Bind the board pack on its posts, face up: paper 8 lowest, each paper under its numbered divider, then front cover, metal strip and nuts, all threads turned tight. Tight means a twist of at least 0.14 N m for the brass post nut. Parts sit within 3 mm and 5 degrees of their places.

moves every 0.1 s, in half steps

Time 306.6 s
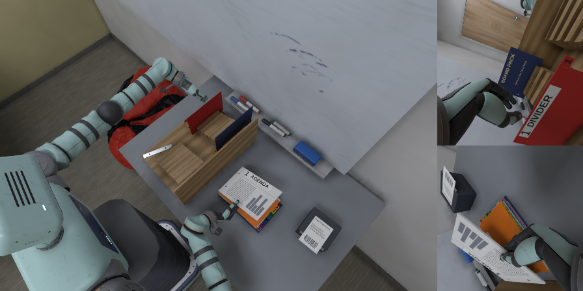C563 R500752313569493572521597489000t513533605i518543605m504545605e490722221 L463730423551586505435534567015t513474604i517447605m503447605e384692381

Le510502495
hold
Le515502492
hold
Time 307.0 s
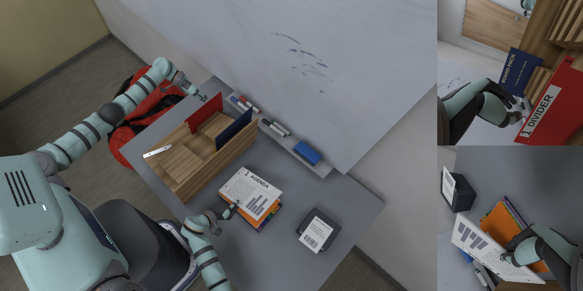C563 R500752313569493572521597489000t513533605i518543605m504545605e490722221 L463730423551586505435535567015t513474604i517447605m503447605e385693380

Le514500493
R498496499
hold
hold
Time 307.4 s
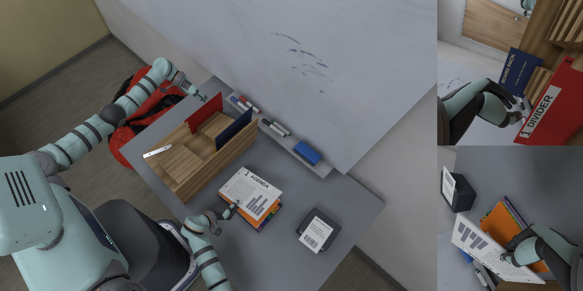C563 R500752313569493572521597489000t513533605i518543605m504545605e490722221 L463730423551586505435535567015t513474604i517447605m503447605e387694379

R498498499503500503500 L498510496
R498502499505502504500 L501524493
R498504499506502505500 L502530489
R497506497509500508500 L501528487
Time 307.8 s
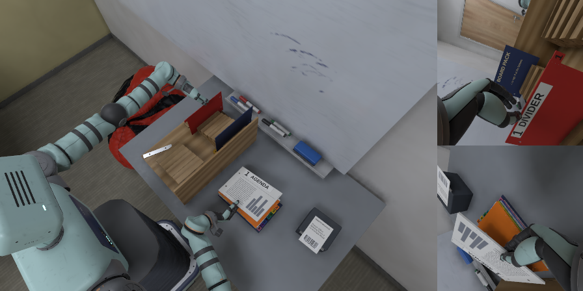C563 R500753313570493571518598492000t513533605i518543605m504545605e490723220 L464735422551586505435535567015t513474604i517447605m503447605e388692379

R497506497509500508500 L501514490
R497506497508500509500 L498502493e505502497
R498502499 Le500508497
Le500502500
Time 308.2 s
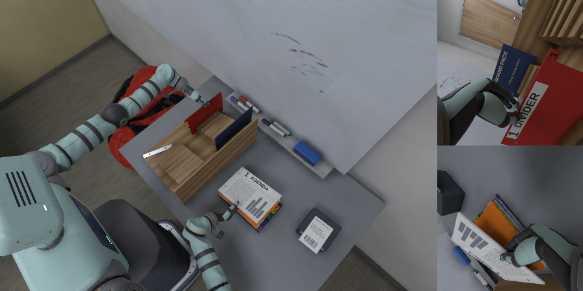C563 R499755313570494571512599497000t513533605i518543605m504545605e490723219 L464738422551586505435534567015t513474604i517447605m503447605e389693378

Le501496498
hold
hold
R498496499
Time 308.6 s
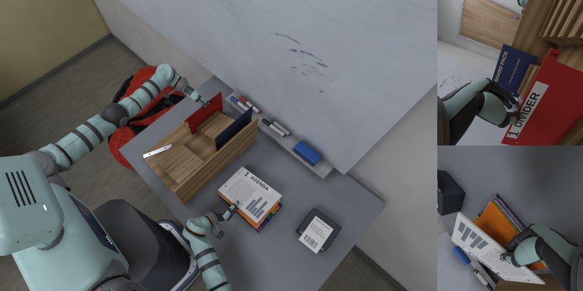C563 R499755313570494571512599497000t513533605i518543605m504545605e490722219 L464738422551586505435534567015t513474604i517447605m503447605e390692378

R498494499501500498500 L497504495e500518497
Re506512502 L497514495e498546496
Re510520504 L495522496e500562494
R500496500e510522504 L496520499e501560496
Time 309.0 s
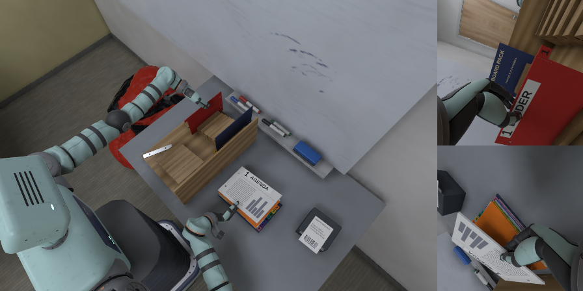C563 R499755313570493571513599497000t513533605i518543605m504545605e491725219 L464742422551586505435534567015t513474604i517447605m503447605e389701377

R498498499e507518504 L497512497e503544497
Re503508503 L497498495
R498494499
hold
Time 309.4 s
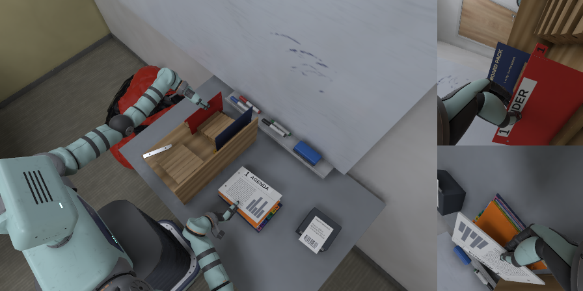C563 R499754313570493571513599497000t513533605i518543605m504545605e492727219 L464743422551586506435534567015t513474604i517447605m503447605e389708376

hold
hold
R498500499503500500500 L501496498
R497502500504500501500 L503494497t500499500i500502500m500503500
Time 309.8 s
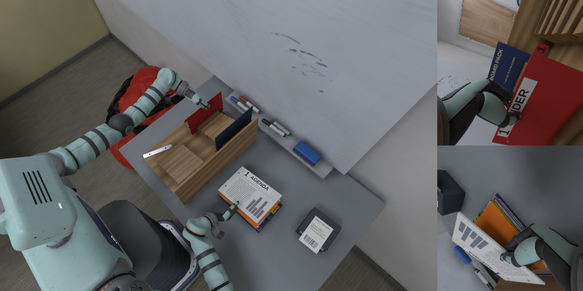C563 R499755313570492571513599498000t513533605i518543605m504545605e492727219 L465743422551586505435535567015t513474604i517447605m503447605e390707377

R498504499504498501500 L498494496502500501500t500497500i500504500m500505500
R498504499506498500500 Li500504500
R498506499 Lt500497500i500505500m500505500
R498506499 Lt500497500i500505500m500505500
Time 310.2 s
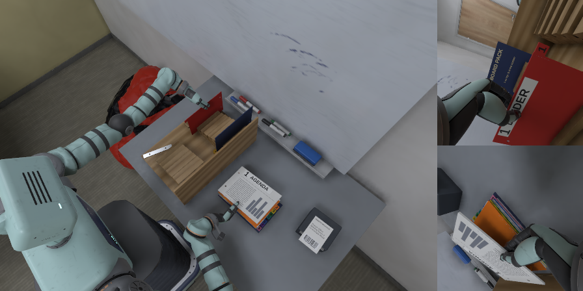C563 R499756313569491571512599501000t513533605i518543605m504545605e492727218 L465743422550586506434534568007t513472604i517451605m503452605e390707376

R498504499 Lt500497500i500505500m500505500
R498502499 Lt500497501i500505500m500505500
Lt500500501m500501500
R499498502 L498494496t500495498i500503498m500502498
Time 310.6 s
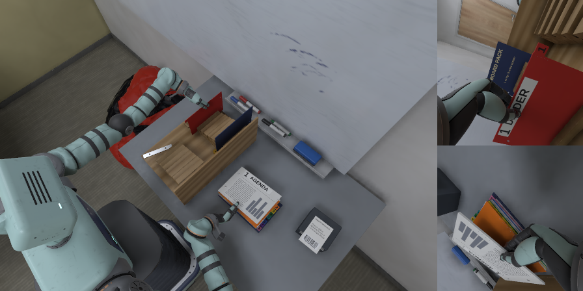C563 R499758313569491571512599501000t513533605i518543605m504545605e491727218 L465742422550586506434534568001t513470605i517457606m503456606e390707377

R497500500t508531483i497477487m500493497 L498482496506500505500t501488495i500507496m501504497
L500464494514500512500t502483493i499508496m501506497
R497498497 L502440491523500520500t502485494i499508496
R498498496 L502418491527500527500i499509496m500507497
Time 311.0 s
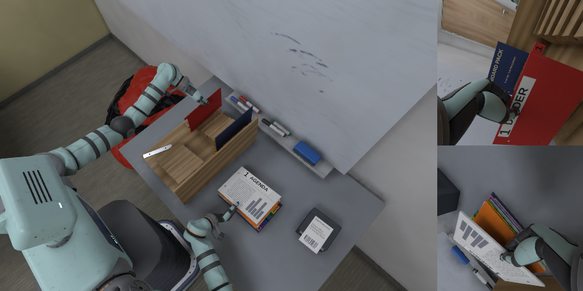C563 R499758313569491571512599501000t514533605i518543606m504545605e491728218 L465733421540590517431517571000t513467604i517458604m504457605e390709375

R501500496 L501400493524500524500
L500392494518500519500t501486494m500505497
R500498503 L498388496511500512500m500504498
R499498504 L497390497
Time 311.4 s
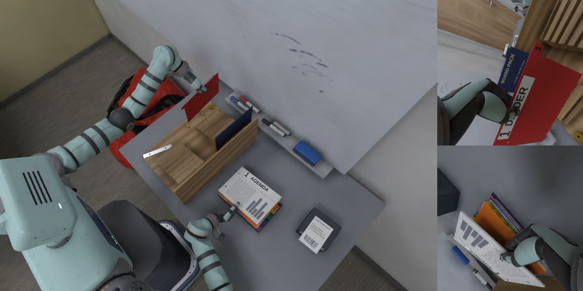C563 R500759313569491571512599501000t514533605i518543606m504545605e491728218 L465713421529592528430500572000t514467604i517458604m504458604e394699377

R497500500 L497410497
L497438497
R497498497 L497466497
hold
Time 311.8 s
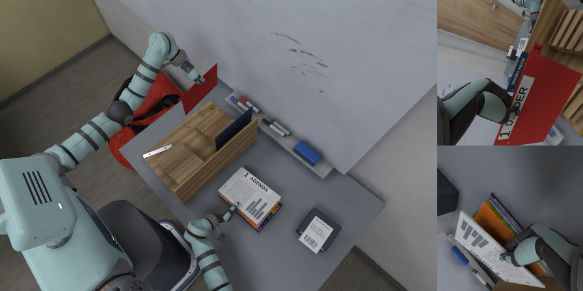C563 R499759313569491571512599501000t514533605i518543606m504545605e491728218 L465699421528592528430500572000t514467603i517458604m503458605e396689379

L497496497
hold
hold
hold
Rt506531483i497476486 L497498497
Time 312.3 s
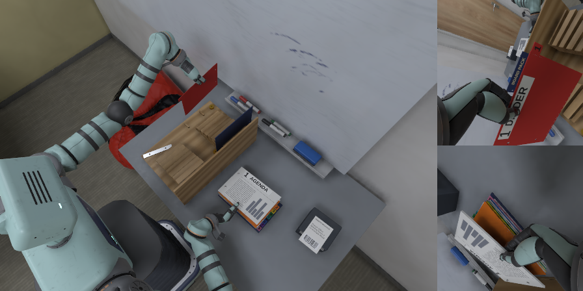C563 R499759313569491571512599501000t514533605i518543606m504545605e491728218 L465699421528592528430500572000t514467603i517458604m503458605e396689379

hold
L497498497
hold
hold
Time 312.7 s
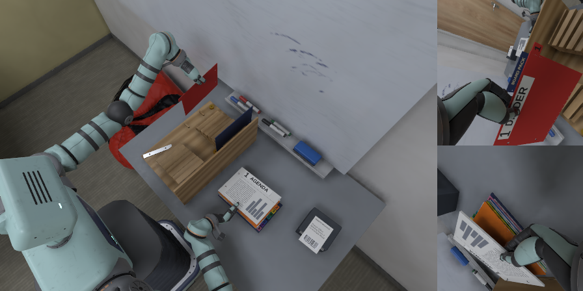C563 R499759313569491571512599501000t514533605i518543605m504545605e491728218 L465699421528592528430500572000t514467603i517458604m503458605e396689379

R500496497479500503500 L504478480498494496500
R501496498458500508500 L514456459494488495500
R499498502456502520500 L526432437489480491500
R497500503465506531500 L536414420486474488500
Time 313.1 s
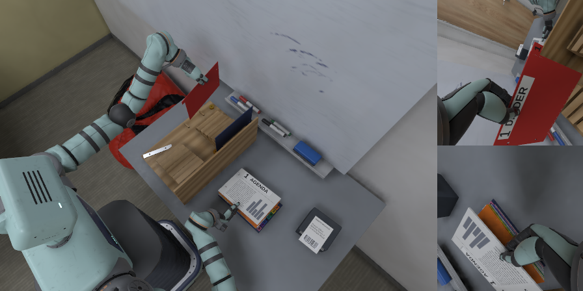C563 R499760314570518570501597474000t515533605i518544606m504544605e493727223 L470688411530592527422507563000t513467603i517458604m503458605e397691377

R498498499471508536500 L541408408485472487500
R501498498473508537500t503524488i498481490m500497498 L542406406485472484500e535490472
R503498500477506536500t501508497i499493497m500499499 L541408408486472483500e538486469
R502496501484504534500t500499500i500499500m500500499 L542408406489472482500e538480469
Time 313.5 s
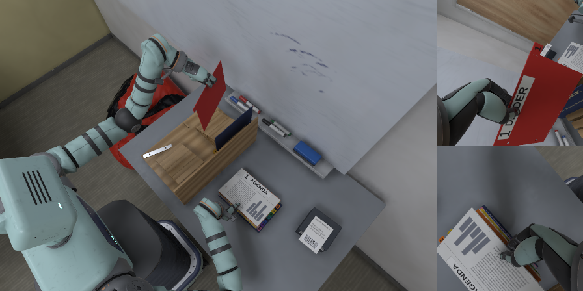C563 R500761313563548560474587458000t515534604i518546606m504546605e495725229 L480668391535590525412522543000t513467603i517458604m503458605e404690371

R500494500495502530500t500497500i501500499m500500499 L542410404489472482500e540474466
R500492497502502525500t500497500i500500499m500501499 L542412404487470481500e537466466
R494494492502500515500t500498500i500501499m500501500 L542412404489470479500e527456476
R485496484502500504500t500495500i500506500m500505500 L540412402492470479500e520444480
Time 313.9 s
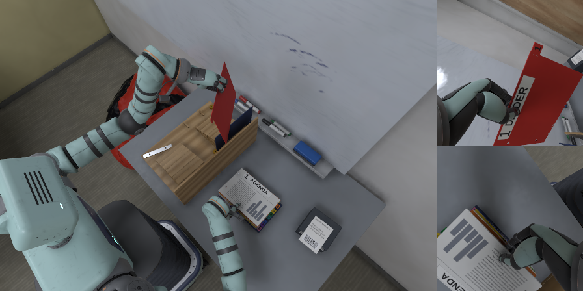C563 R499761312556557560460582458005t515530605i518547606m504547605e497722228 L490649369542587526409537519000t513467603i517458604m503458605e412682365

R476496476503500497500t499495500i500507499m500507500 L542416401493470478500e518434479
R473498473505500494500t499498500i499503500 L542418401493470478500t500485494e517424472
R480498474509500492500t499495500i499506500m499507500 L542422401494470479500e519414460
R487498478512500489500t499496500m499504500 L542424404496470478500e515406452
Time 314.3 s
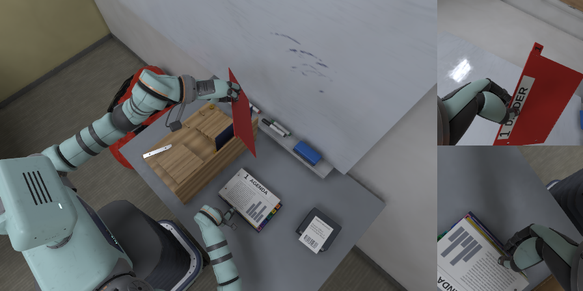C563 R495761307558551563465586463018t514525605i518554605m504556605e495724222 L501632347548581534414552496000t513467603i517458604m503458605e416664358

R490500475515500486500t499496500i500504500 L533440423497476482500e507418456
R490496472517500483500 L521456449499484486500e496434468
R487496475516500485500 L507476477499492492500
R487496481512500486500 L497490495
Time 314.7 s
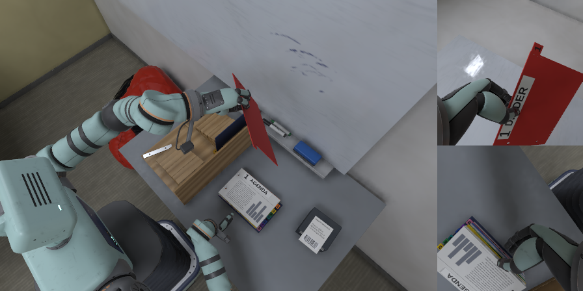C563 R493761301563537568475593474022t513522605i518557605m503557605e491725213 L505624337550577538420559487000t513467603i517458604m503458605e417650350

R492498491 L495500503498500499500
hold
L499498502
hold
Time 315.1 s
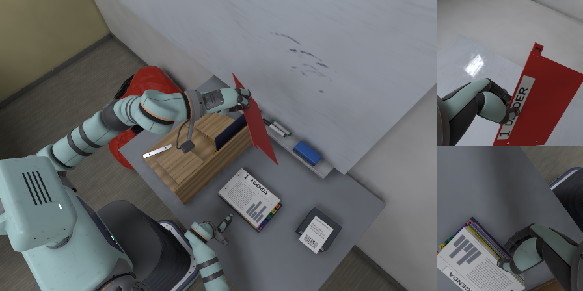C563 R493761301564535569476594475022t513522605i518557605m503557605e490726211 L506624338551577538420559486000t513467603i517458604m503458605e417650350

R498494499503502497500
R502482504508502491500
R506468511514504483500
R514450520527508473500
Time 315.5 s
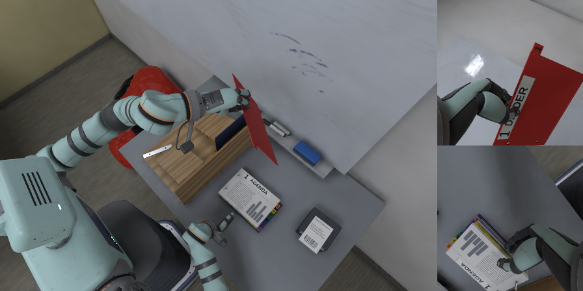C563 R494757302567526569482597481022t513522605i518557605m503557605e490727211 L505624338551577538420559487000t513467603i517458604m503458605e417650350

R520436526533510465500
R523430525536510459500
R523428528535510457500
R523428528534510455500
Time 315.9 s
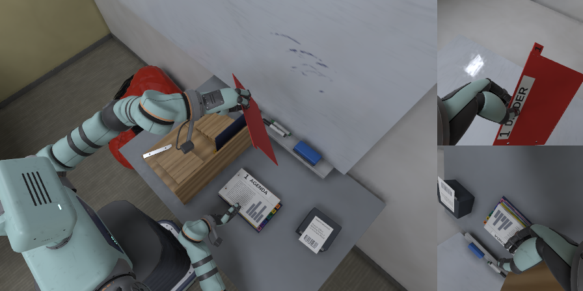C563 R500740308574483564515598510022t513522605i518557605m503557605e488730213 L506624338551577538420559487000t513467603i517458604m503458605e417650350

R523428528532510454500
R525426530532510454500
R526428531531510453500
R526428531531510453500
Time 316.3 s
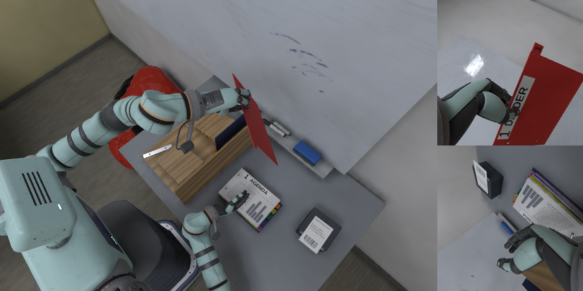C563 R507723315566444550549582529022t513522605i518557605m503557605e489730220 L506624338551577538420559487000t513467603i517458604m503458605e417650350

R527426529528510453500
R527426529527510451500
R527426529525510450500
R527426529522510450500e525472554
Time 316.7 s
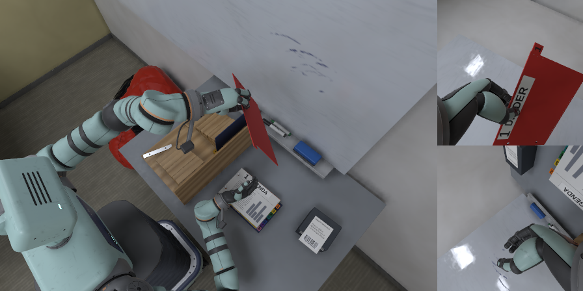C563 R513706321542415531577552538022t513522605i518557605m503557605e492728230 L506624338551577538420559487000t513467603i517458604m503458605e417650350

R529424531522510450500e526466555
R530424529521510449500
R530424529518510449500
R530422529518510449500
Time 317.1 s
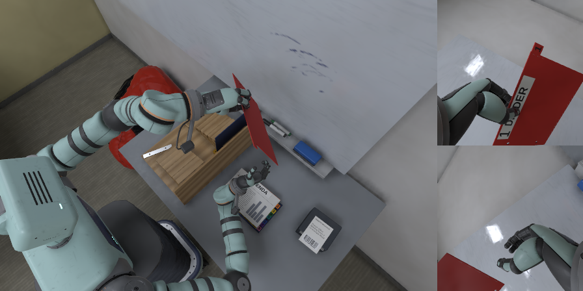C563 R519689327507401515593512536022t513522605i518557605m503557605e498720242 L506624338551577538420559487000t513467603i517458604m503458605e417650350

R529422528517510451500
R530422526515510449500 Lt500485494i499508497
R530420526512510450500
R524420527510510453500
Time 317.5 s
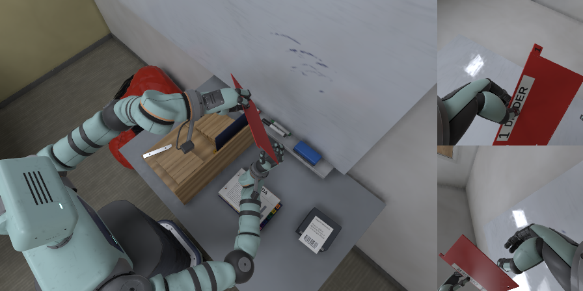C563 R524675332473404505593476529022t513522605i518557605m503557605e500710256 L506624338551577538420559487000t513467603i517457605m503458605e417650350

R516422522509510460500
R499432513505506476500
R483440507502502489500
R477448502
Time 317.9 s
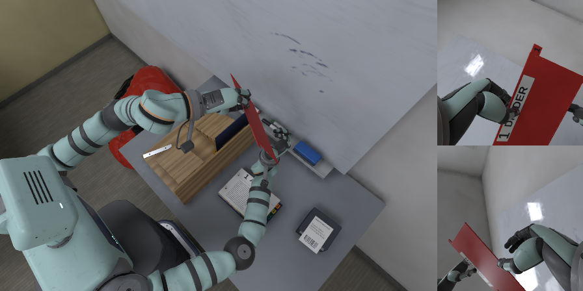C563 R524659336453412502586455523022t513522605i518557605m503557605e500701264 L506624338551577538420559487000t513467603i517457605m503458605e417650350

R477458499t500504500i500497500m500498501e510476495
R483470498t500506500i500494500m500496501
R487480499t500506500m500495500
R492488501t500506500i500494500m500494500
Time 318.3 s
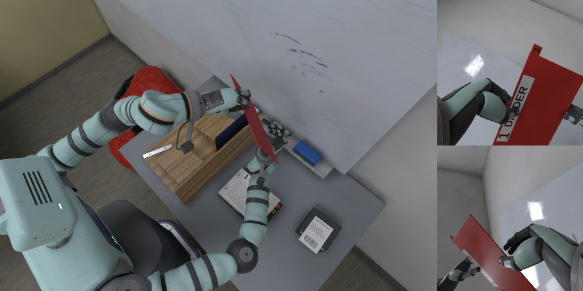C563 R521653336453412502586455523012t513527605i518552606m503553605e502697262 L506624338551577538420559487000t513467603i517457605m503458605e417650350

Rt500505500i500494500m500494500
Rt500505500i500494500m500495500
Rt500505500i500494500m500494500
Rt499505500i500494500m500494500
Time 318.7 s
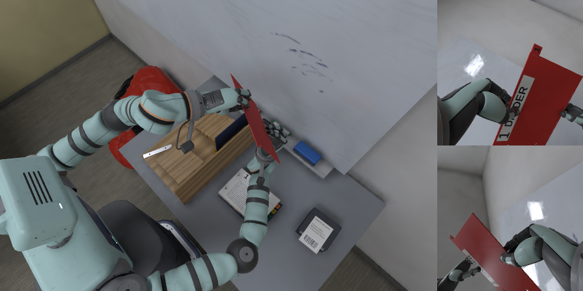C563 R521653336453412502586455523002t513532605i518546606m503547606e502697262 L506624338551577538420559487000t513467603i517457605m503458605e417650350

Rt500505498i500495498m500498499
Rt502517492i499488494m501496496
Rt504528485i498483491m501493495
Rt504532482i498482489m501492495
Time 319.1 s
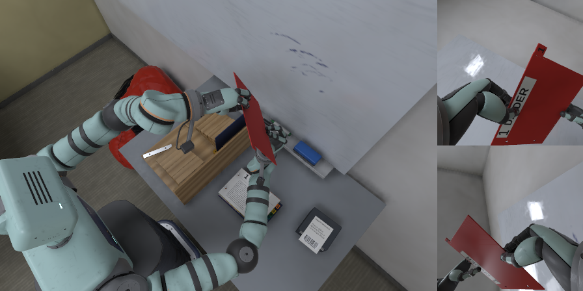C563 R521653336453412502586455523000t513533604i518542605m504544604e502697262 L506624338551577538420559487000t512467603i517458605m503457605e417650350

Ri498481489m500491496
hold
hold
R494498500t505530483
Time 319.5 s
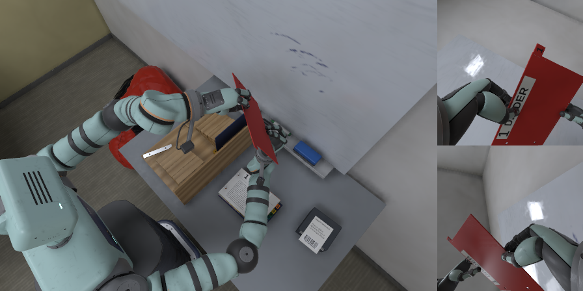C563 R521653336453412502586455523000t512534604i517543605m502543604e502697262 L506624338551577538420559487000t513467603i517457605m503457605e417650350

R493498499
hold
R496496499
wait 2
Lt500492497i500505498m500503499
Lt500499500i500501500m500501500
Lt500501500i500499500m500499500
Lt500501500i500498500m500498500
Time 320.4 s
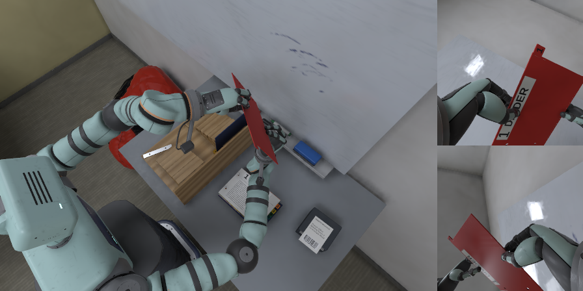C563 R521653336453412502586455523000t512534604i517543605m502543604e502697262 L506624338551577538420559487000t512469604i517457605m503457605e417650350

Lt500501500i500497500m500497500
Lt500502500i500497500m500497500
Lt500506500i500492500m500492500
Lt500508500
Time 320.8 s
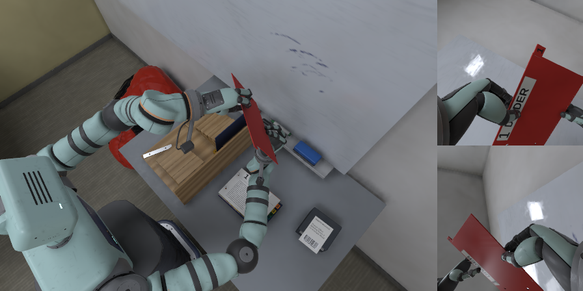C563 R521653336453412502586455523000t512534604i517543605m502543604e502697262 L506624338551577538420559487004t512471604i517454605m503454605e417650350

Lt500505500i501495500
hold
L490490496i501499500
L482476490
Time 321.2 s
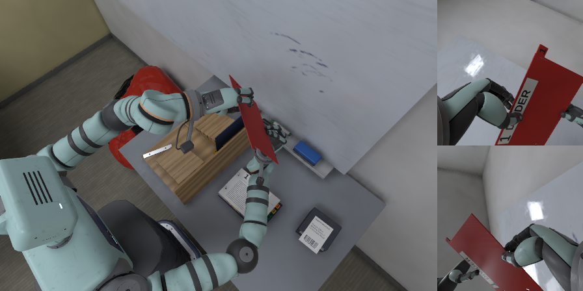C563 R521653336453412502586455523000t512534604i517543605m502543604e502697262 L505623337551577538420559487017t512477604i518448605m503448605e417650350

R493504496499500504500 L474474490500504500500
R488520492495498514500 L467484498500508503500
R481540489491496529500 L470518522502516507500t500498500
R476560482489494543500 L481564552503526508500t500497500
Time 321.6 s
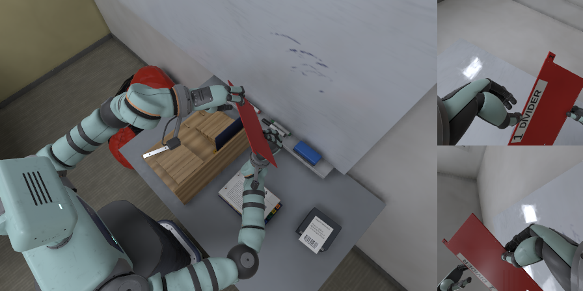C563 R519659334464407505591467526000t512535604i517543605m502543604e503701257 L500622338551578535418557493017t513477604i518447605m503447605e415651354

R473572479485494551500 L488596572504534511500
R472576481482494551500 L491608580504536511500
R472576478482492551500e489550455 L491612577505536510500
R470574474481492549500e486546458 L489612573506534511500
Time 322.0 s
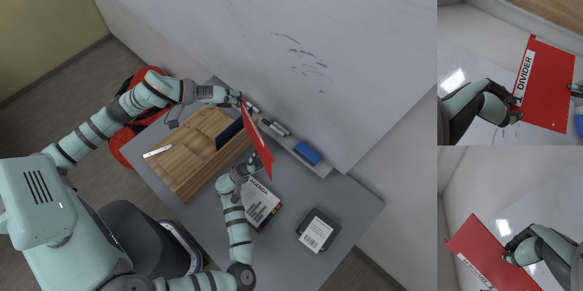C563 R516674331498401515595503532000t512535604i517543605m502543604e501714246 L499643352553581525415551514014t513474604i518447605m503447605e407672370

R470574474479492548500e480546459 L491610571508534509500
R473576473478494550500e476544460 L493612571506534508500
R474576475476494548500 L493612571506532508500
R474576478475492547500 L493614571509532508500
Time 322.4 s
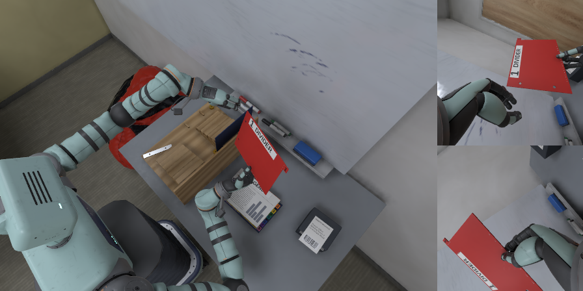C563 R511694325538414535581549532000t512535604i517543605m502543604e496723236 L497672370553584515420544541014t513474604i518447605m503447605e399689376

R476576476470492546500 L492614570509532508500
R476576476469494545500 L493614568510532506500
R477576475469494545500 L494608559510530506500
R477578475467494543500e483518471 L493600547509524505500
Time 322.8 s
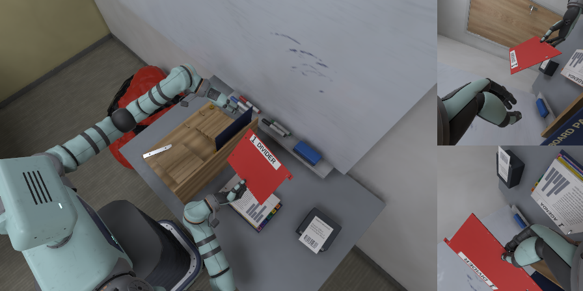C563 R507711321559439553560577522000t512535604i517543605m502543604e490731228 L496694383552585508429537559014t513474604i518447605m503447605e397697376

R479578476466494542500 L495580533506516502500
R480578477465494543500 L498552514
R480580477463494542500 L497526503
R480580477463492539500
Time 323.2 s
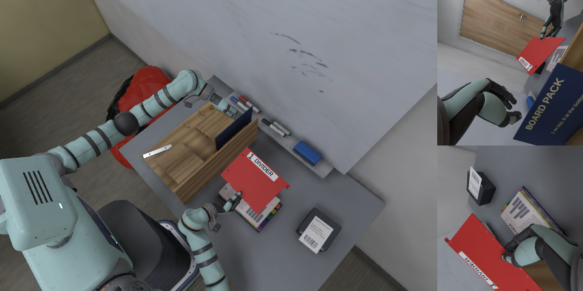C563 R502733316570482569526596498000t512535604i517543605m502543604e486734222 L496711389551586505435535567014t513474604i518447605m503447605e398701374

R483574483470494532500 L497498497
R489566488479496521500
R494554495488498511500
R497536497
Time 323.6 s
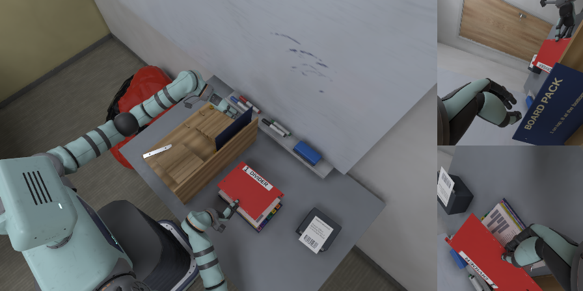C563 R500749313569506572510598482000t512535604i517543605m502543604e485735220 L496711389551586506434534567014t513474604i518447605m503447605e398701374

R498518499
R498506499
hold
hold
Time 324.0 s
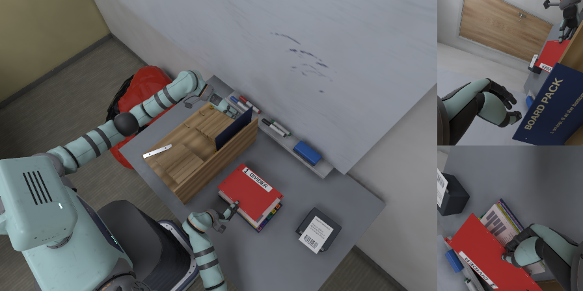C563 R500752313569507572510598482000t512535604i517543605m502543604e484735219 L496711389551586506434534567014t513474604i518447605m503447605e398701374

hold
hold
hold
R500494500 L497496500
hold
